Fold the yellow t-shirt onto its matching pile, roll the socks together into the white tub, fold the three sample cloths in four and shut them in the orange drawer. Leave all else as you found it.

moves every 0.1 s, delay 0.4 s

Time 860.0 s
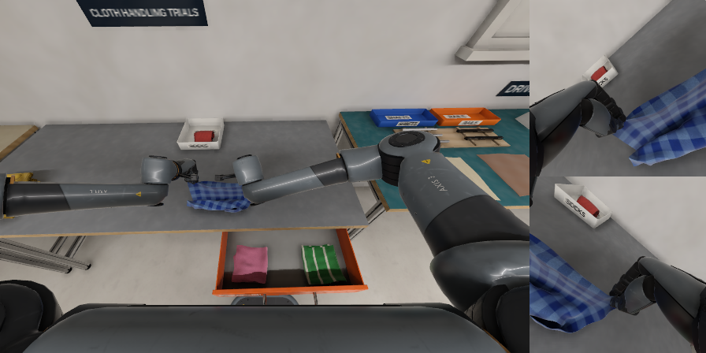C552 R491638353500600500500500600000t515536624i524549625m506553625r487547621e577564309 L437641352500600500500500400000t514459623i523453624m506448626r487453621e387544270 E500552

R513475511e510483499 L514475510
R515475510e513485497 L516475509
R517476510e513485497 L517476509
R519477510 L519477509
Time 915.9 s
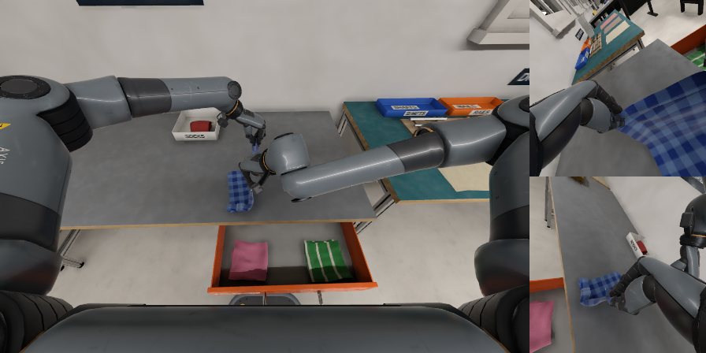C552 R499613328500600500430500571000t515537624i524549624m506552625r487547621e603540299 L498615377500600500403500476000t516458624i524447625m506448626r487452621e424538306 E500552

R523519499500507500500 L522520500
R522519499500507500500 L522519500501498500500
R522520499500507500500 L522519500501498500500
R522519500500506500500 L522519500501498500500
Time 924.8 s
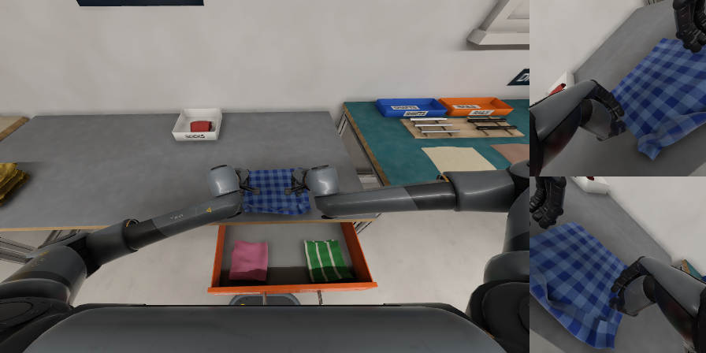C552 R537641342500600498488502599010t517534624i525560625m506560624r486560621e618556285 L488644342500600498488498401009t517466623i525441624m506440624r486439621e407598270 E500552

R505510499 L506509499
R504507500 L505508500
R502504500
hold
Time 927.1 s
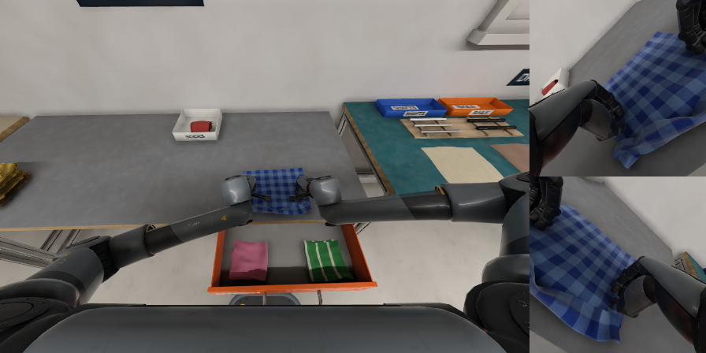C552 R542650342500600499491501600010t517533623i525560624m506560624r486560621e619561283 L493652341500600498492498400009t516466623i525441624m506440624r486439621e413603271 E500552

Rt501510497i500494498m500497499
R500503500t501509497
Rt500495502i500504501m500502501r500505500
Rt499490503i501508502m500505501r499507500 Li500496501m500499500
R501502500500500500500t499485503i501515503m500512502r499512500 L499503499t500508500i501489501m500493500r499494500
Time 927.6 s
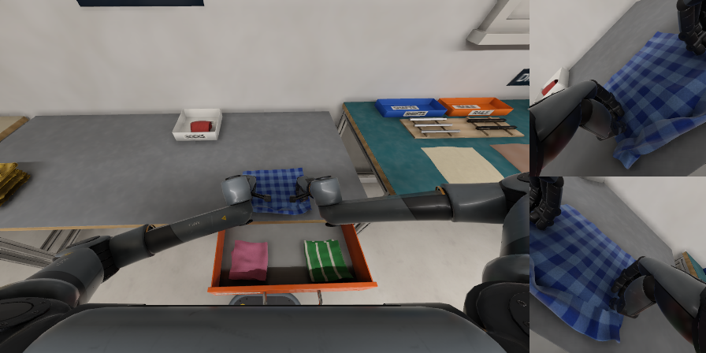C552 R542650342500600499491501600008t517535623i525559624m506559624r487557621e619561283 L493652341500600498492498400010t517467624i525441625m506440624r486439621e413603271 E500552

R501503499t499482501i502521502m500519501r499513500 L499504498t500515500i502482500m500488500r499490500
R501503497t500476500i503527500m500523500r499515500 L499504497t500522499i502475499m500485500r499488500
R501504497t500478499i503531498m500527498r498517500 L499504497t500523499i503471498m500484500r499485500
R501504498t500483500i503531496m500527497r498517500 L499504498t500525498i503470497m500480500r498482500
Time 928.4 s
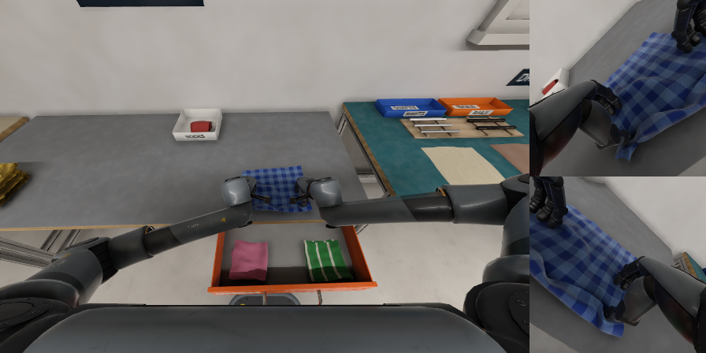C552 R542651341500600499491501600055t517513623i527584624m506583624r485577621e619562283 L493653340500600499492499400050t517487623i527417624m506425624r485426621e413603270 E500552

R500502498t501487495i500496502m500491505r499508500 L499503497m500483496
R500502497t500497499r500503500 L499502497t500498501m500499501
R501503496t500504502i500498501m500492503 L499503496i500502501m500512504
R501503496t500506503m500493503 L500503496m500515504
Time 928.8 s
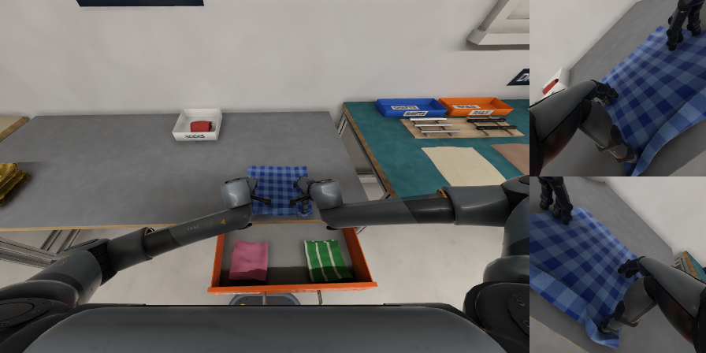C552 R543651339500600498491502600096t517492623i530610621m506617619r483599621e619562282 L493653339500600499492499400096t517515621i529393622m506392623r483403621e412603269 E500552

R501504496m500492503 L500503496i500503501
R501504496i500501500m500492502 L500504496m500509502
R501504496i500501500m500491502 L499505496m500508502
R501504496m500491502 L499505496m500508502
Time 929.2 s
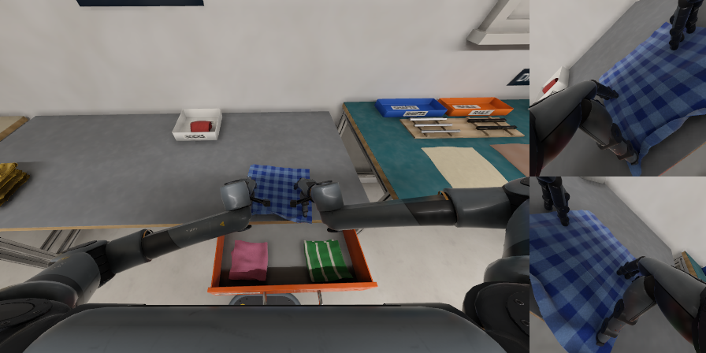C552 R543651338500600500491500600096t517483620i529606623m506612623r482607621e620562281 L493653337500600499492499400096t517513622i529392623m506382622r482394621e412603268 E500552

R501504495 L499505496m500508502
R501504495m500492502 L499505496t499500500i500499500m500508503
R501504496 L499505495m500508503
R501504496 L499505495498500500500m500509503
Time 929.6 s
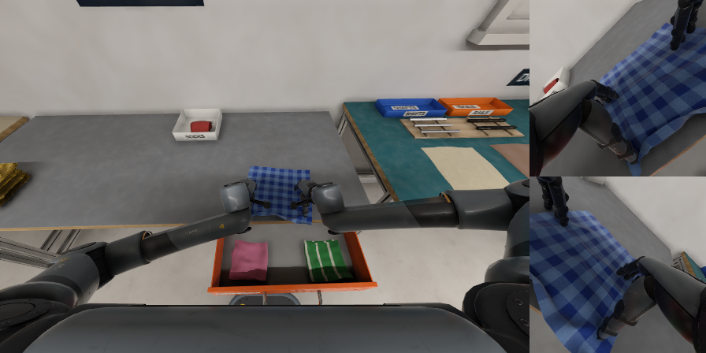C552 R543651337500600500491500600096t518487622i529606623m506609624r482607621e620562281 L493653336500600500491500400096t517513622i529395624m506389623r482394621e412604268 E500552

R501504496 L499505496m500509502
R501504496 L499505496t501500500m500509502
R501504496 L499505496
R501504496 L498505496
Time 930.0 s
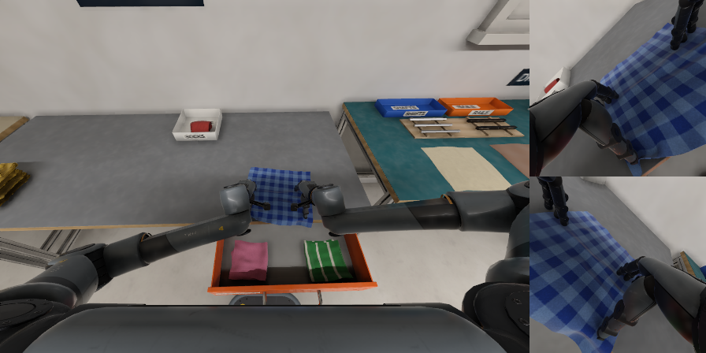C552 R543651336500600500491500600096t518487622i529606623m506607625r482607621e621562280 L493653335500600500491500400096t517513622i529394623m506391624r482394621e411604267 E500552

R501503496 L498505495m500507501
R501503496 L499505495
R501504496m500495501 L499504496
R501504496m500496501 L499504496m500505501
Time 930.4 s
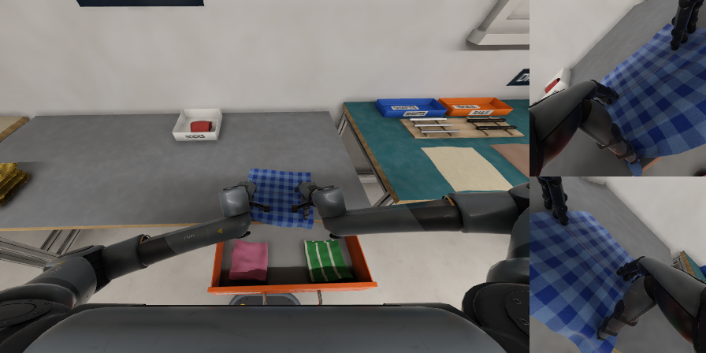C552 R543651334500600500491500600096t518487622i529606623m506606625r482607621e621562280 L493653334500600501491501400096t517513622i529394623m506393625r482394621e411604266 E500552

R501503496 L499505496
R501504496 L499505496m500504501
R501504496m500497501 L499504496m500504501
R501503496 L499504496m500503501
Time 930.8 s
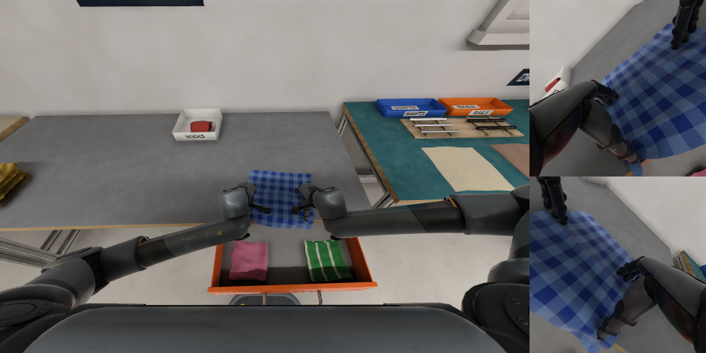C552 R543650333500600500491500600096t518487622i529606623m506605625r482607621e622562279 L493652333500600500491500400096t517513622i529394623m506395625r482394621e410604265 E500552

R501503496m500497500 L499504496
R501504497 L499505496
R501503497 L499504496m500503501
R501503497m500497501 L499504496
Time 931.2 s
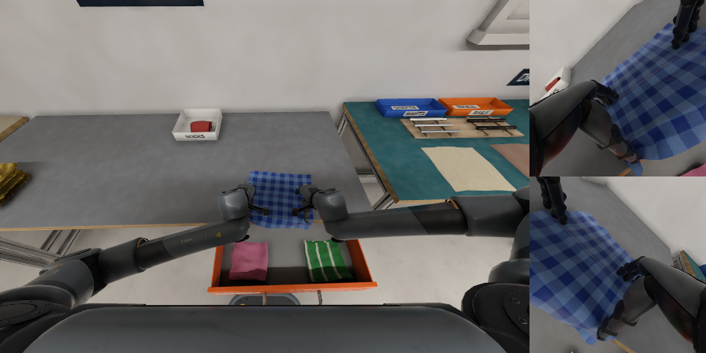C552 R543650332500600500491500600096t518487622i529606623m506606625r482607621e622562278 L492652331500600500491500400096t517513622i529394623m506395625r482394621e410604264 E500552

hold
hold
hold
hold
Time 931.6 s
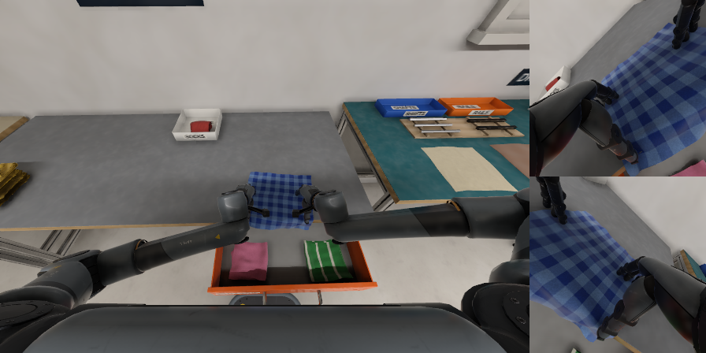C552 R543651330500600500491500600096t518487622i529606623m506606624r482607621e622562278 L492652330500600500491500400096t517513622i529394623m506393625r482394621e410604264 E500552

hold
hold
hold
Lm500504500
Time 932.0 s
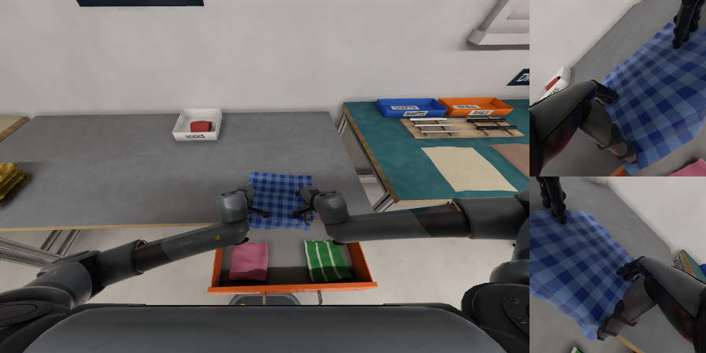C552 R543651330500600500491500600096t518487622i529606623m506607624r482607621e622562278 L492652330500600500491500400096t517513622i529394623m506393625r482394621e409604263 E500552

hold
hold
Lm500504501
hold
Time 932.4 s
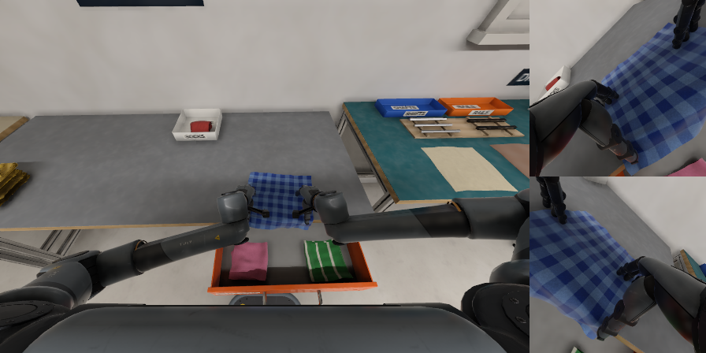C552 R543651330500600500491500600096t518487622i529606623m506607624r482607621e622562278 L492652330500600500491500400096t517513622i529394623m506393625r482394621e409604263 E500552

hold
Rm500496502
Lm500504502
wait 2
Rm500496501
R500501500 L500502499
R500496500m500496500 L500497499
R500491500 L500491499
R500486501m500500499 L499487500m500501500
R500487500m500503499 L500488500m500497499
Rm500504499 L500493500
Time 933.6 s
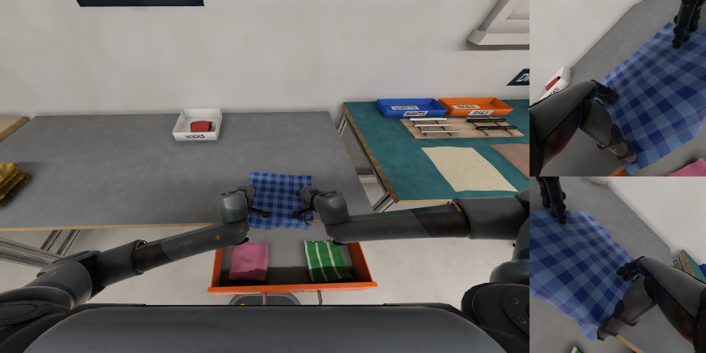C552 R543650330500600500491500600096t518487622i529606623m506607625r482607621e622562278 L492652329500600500491500400096t517513622i529394623m506393625r482394621e409604263 E500552

R500498500 L500498500m500497499
Rm500501500
hold
Rt499507501i499495501m500497500r500498500 Lt500493502i500501501m500501500r500501500
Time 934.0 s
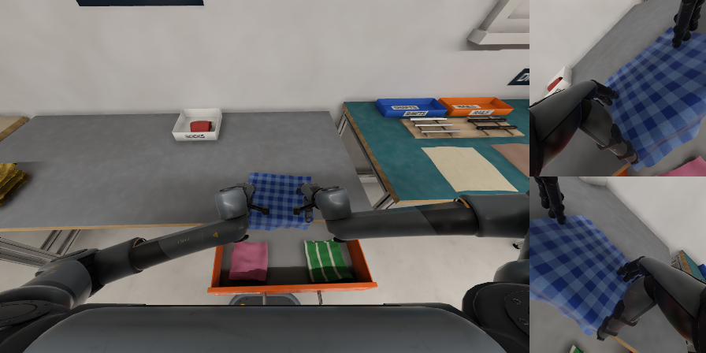C552 R543646330500600499491501600096t518487622i529606623m506604625r482607621e623559277 L492648329500600498491498400096t517513622i529394623m506396626r482394621e409604264 E500552

R500500501t499513501i499488501m500492500r501493500 L500500502t500487502i499507502m500507500r501507500
R500500504500501500500t499517501i499485501m500487500r501489500 L501500505t499483501i499512501m500512500r501511500
R500500506501502500500t500514500i499487500m500487500r501489500 L501499508i499510500m500512500r501511499
R500500507501503500500t500513500i499488500m500487500r501489500 L501499510t500490500i499507499m500512500r501511500
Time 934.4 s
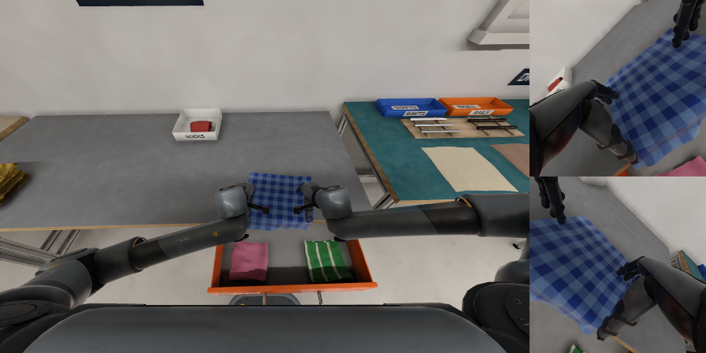C552 R543645329500600498491502600096t518488622i529606623m506607624r482607621e623559276 L492647329500600498491498400096t517513622i529394623m506393625r482394621e409603264 E500552

R500499507t500506500i499489500m500488500r501489500 L501499510501500500500t500494500i499508499m500512500r501511500
R500499508500502500500t500506500i499495500m500490500r501489500 L501499511t500492500i499511500m500512500r501512500
R500499509500503500500i500497500m500495500r500496500 L501499512t500495500i499510500m500505500r500504500
R500500509500503500500t500502500m500501500r500495500 L501499512i500505500m500505500r500505500
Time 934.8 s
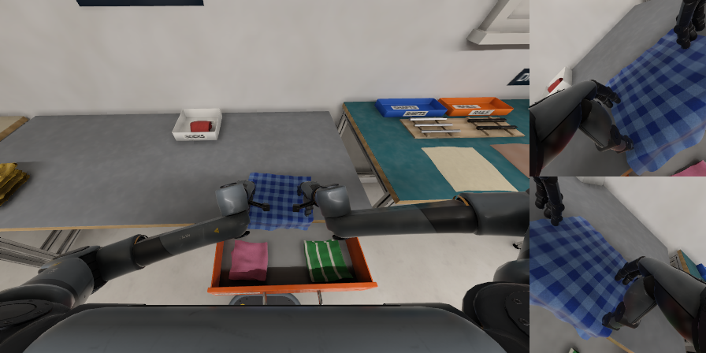C552 R544645331500600499493501600068t517506623i527589625m506592624r483594621e623559277 L492647331500600498492498400072t517495624i528407625m506406625r483406621e410603265 E500552

R500500509500503500500t500506500i500495500m500499500 L500499512i500501500m500501500
R500499509501503500500t500500501i500499500m500499500 L501499512t500494500i500502500m500503500
R500498509501503500500t500505500i500497500m500497500 L501499512t500501500i500501500m500501500
R500499508t500498500i500502500 L501499512501500500500t500501500e502496508
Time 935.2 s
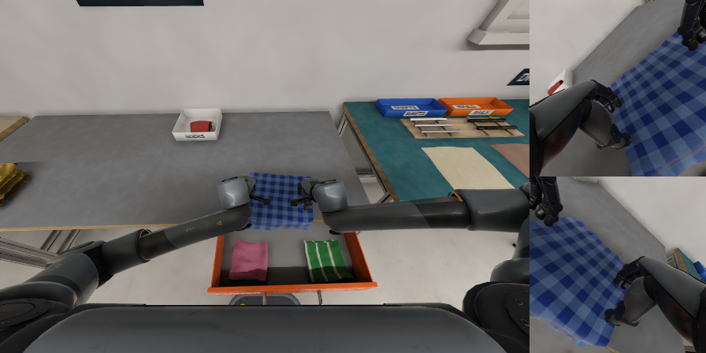C552 R543645335500600499497501600052t517513623i527581625m506582624r484584621e622560279 L493647337500600499491499400053t517487624i527419625m506417625r484417621e411603268 E500552

R500500508500502500500m500499500 L501499511
R500500507501503500500e497498505 L500499510
R500499506 L500499508
R500499505500501500500 L500499507
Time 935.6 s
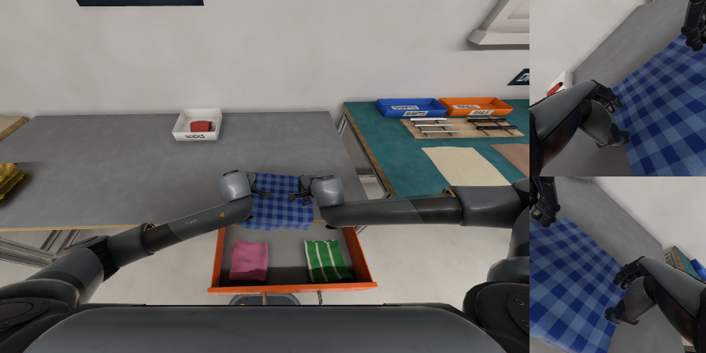C552 R544644339500600500501500600047t517516624i526578625m506580624r484581621e621561280 L493647342500600499491499400049t517485624i527420625m506420625r484420621e413603270 E500552

R500499503500501500500 L501499505
hold
R500500500
hold
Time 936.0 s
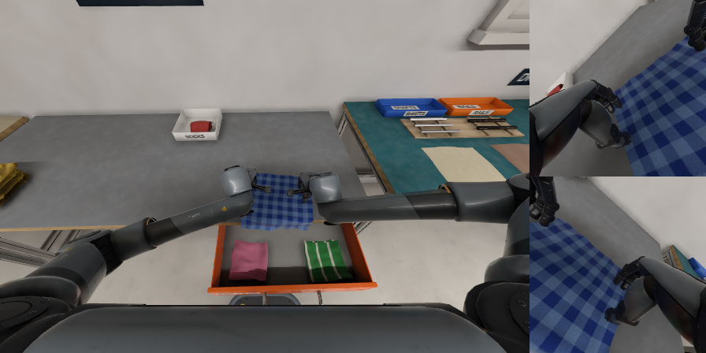C552 R544644342500600500504500600050t517514624i527580625m506580624r484581621e619560282 L493646346499600500492500400050t517487624i527420625m506420625r484420621e414602273 E500552

hold
R502500495500502500500 L500501495
R503501491500503500500 L501501490501501500500
R504502488500503500500 L501502487
R503503487500503500500 L501503488501501499500
R503505489 L501506490
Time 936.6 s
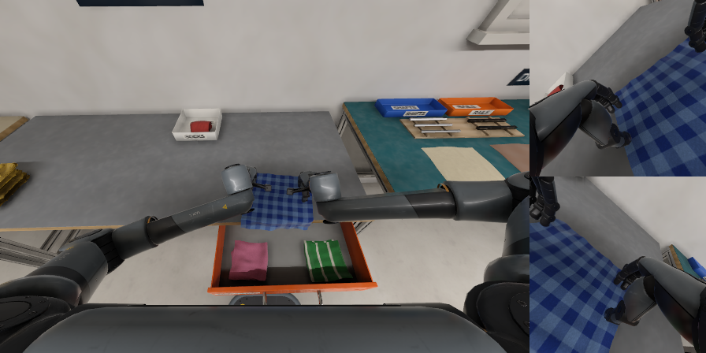C552 R544644342500600500505500600050t517514624i527580625m506580624r484581621e619560283 L493646347500600500492500400050t517487624i527420625m506420625r484420621e415602274 E500552

R503508492 L501507492
R502509494 L501509494
R501509496 L501509496
R500506498 L500506498
